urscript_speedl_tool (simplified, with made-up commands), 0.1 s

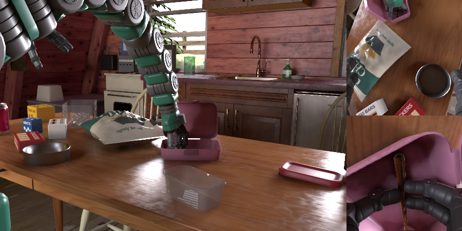R 26 310 1075, 25 96 15, 37 -24 90, 2, tips 0 -12 129, 12 8 130, -12 7 130. L -368 -6 1024, 56 82 14, -29 35 -89, 126, tips 0 75 145, 12 -74 147, -12 -74 147. Camera 321, 0 17 99, 100 -1 0

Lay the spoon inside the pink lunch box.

right: speedl(in_tool([0.000, 0.000, 0.000, 0.00, 0.00, 0.00]), a=5)
right: rq_move(254)
right: set_thumb([0.000, -0.018, 0.005])
right: set_index([0.000, 0.016, 0.006])
right: set_middle([0.000, 0.009, 0.002])
left: speedl(in_tool([0.000, 0.000, 0.000, 0.00, 0.00, 0.00]), a=5)
left: rq_move(0)
left: set_thumb([0.000, 0.000, 0.000])
left: set_index([0.000, 0.000, 0.000])
left: set_middle([0.000, 0.000, 0.000])
